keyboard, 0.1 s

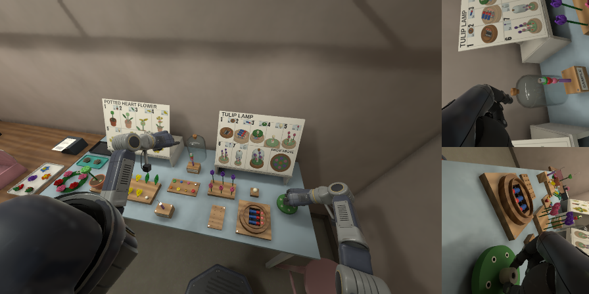R 342 724 330, -4 92 40, -100 -1 -8, 9, tips 15 29 124, 17 62 125, 6 44 67, -9 40 59, -21 39 54. L -270 517 523, -27 77 58, -91 0 -42, 72, tips 15 12 123, 16 -105 124, 6 -44 75, -10 -40 66, -22 -39 60. Base. Camera 1572, 0 71 71, 100 0 0

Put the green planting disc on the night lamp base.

R> a14 r14 s6 x9 middle 0 0 -2 L> x1
